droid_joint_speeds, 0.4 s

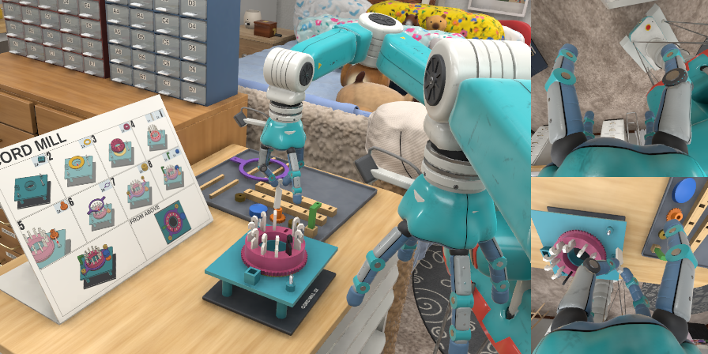R joints 77 91 -65 123 -79 86 32, 383 -358 907, 1 1 -100, -95 -30 -1, 7, tips 0 -10 123, 75 0 122, 0 10 123, -76 0 122. L joints 107 62 -58 126 -57 98 2, 304 160 1045, 0 0 -100, 0 -100 0, 126, tips 0 73 123, 73 0 123, 0 -73 123, -73 0 123. Torso joints 338. Base. Camera 520 581 1380, -10 -89 -44, -99 9 5

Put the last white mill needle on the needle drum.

[0.10, -0.36, 0.03, 0.16, -0.04, 0.09, -0.91, 1.00, 0.000, 0.000, 0.000, 0.000, 0.000, 0.000, 0.000, 0.000, 0.000, 0.000, 0.000, 0.000, -0.01, 0.00, 0.00, 0.01, -0.01, -0.01, 0.00, 0.00, 0.000, 0.000, 0.000, 0.000, 0.000, 0.000, 0.000, 0.000, 0.000, 0.000, 0.000, 0.000, 0.003, 0.000, 0.000, 0.000]
